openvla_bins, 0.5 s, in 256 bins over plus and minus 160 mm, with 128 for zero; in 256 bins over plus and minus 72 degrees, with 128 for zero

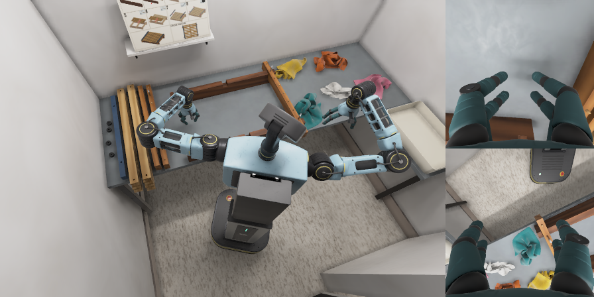R 570 -132 1137, -2 47 88, -98 -17 7, 112, tips 19 -66 131, 19 66 131, -19 66 131, -19 -66 131. L -197 -175 1377, -2 47 88, -92 34 -20, 37, tips 19 27 131, 19 -27 131, -19 -26 131, -19 27 131. Base. Camera 1245, 2 -47 -88

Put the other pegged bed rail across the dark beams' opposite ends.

128 128 128 128 128 128 255 128 128 128 128 128 128 128 128 128 128 128 128 57 120 125 128 130 131 83 128 128 128 128 128 128 128 128 128 128 128 128 128 128 128
